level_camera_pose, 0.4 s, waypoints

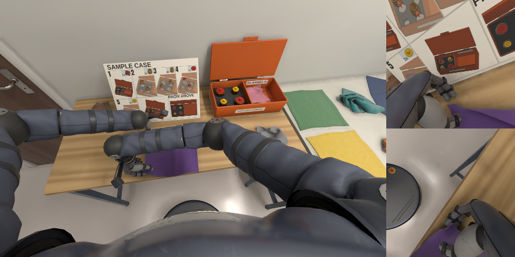R -195 641 188, 61 79 8, -78 61 -10, 30, tips 15 24 124, 24 69 125, 6 70 125, -10 40 64, -22 40 57. L -224 644 401, 1 100 -7, 38 -7 -92, 30, tips 15 -24 124, 24 -69 125, 6 -69 125, -10 -40 66, -21 -39 59. Base. Head -8 58. Camera 1526, 0 85 53, 100 0 0
R451660297561579508422561490030t500500500i500500500m500500500r500500500l500500500 L444661350501600493538493408030t500500500i500500500m500500500r500500500l500500500 B500500500 E500500

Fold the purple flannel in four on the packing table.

R451660297561579508422561490029t500501500r500500502l501499503 L444661350501600493538493408029t500499500
